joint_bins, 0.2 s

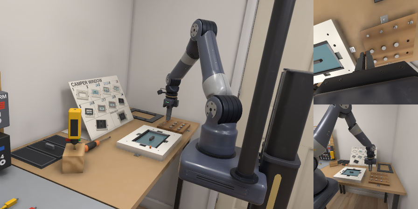R joints 43 41 93 0 45 -44, 382 -296 80, 0 0 -100, 2 -100 0, 6. Torso joints 532. Base. Camera -28 899 481, 37 -90 -25, -91 -40 11

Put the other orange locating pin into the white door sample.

106 124 138 128 122 150 1 128 128 128 128
